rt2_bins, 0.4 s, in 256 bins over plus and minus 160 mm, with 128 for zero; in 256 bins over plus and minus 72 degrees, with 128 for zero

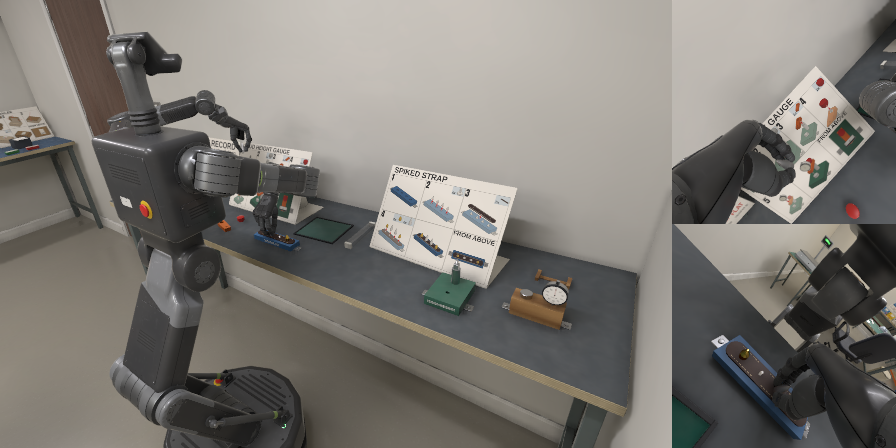R 356 21 41, 1 0 -100, -98 -21 -1, 7, tips 15 34 124, 24 55 125, 7 57 126, -10 41 58, -22 41 52. L 482 253 300, 1 -1 -100, -96 27 -1, 6, tips 15 -34 124, 24 -54 125, 6 -57 125, -10 -43 56, -22 -42 51. Base. Camera -498 -951 699, 70 55 -45, 58 -81 -7

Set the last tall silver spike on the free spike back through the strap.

0 128 128 129 128 128 46 255 128 128 128 128 128 128 128 128 128 127 130 126 128 129 127 128 128 128 128 128 128 255 128 128 128 128 128 128 128 128 128 128 128 128 128 128 128 128 128 128
